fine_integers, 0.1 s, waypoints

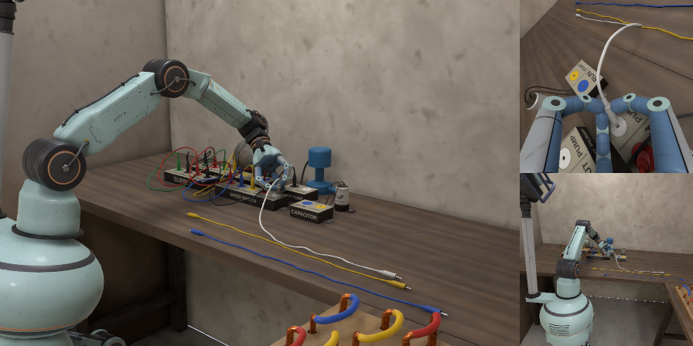R 510 -257 60, -33 -73 -60, -25 68 -69, 7, tips 0 -11 130, 11 8 132, -10 -1 129. Base. Camera -755 -1312 560, 72 64 -26, 67 -75 -1
50975,-25705,5981,1331,-24842,11089,719,0,-1132,12979,1077,836,13168,-977,-103,12944,0,0,0

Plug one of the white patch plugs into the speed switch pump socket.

51103,-25553,5783,1177,-24904,11170,0,0,-622,12644,-85,-86,12315,91,-48,12306,2,-73,0
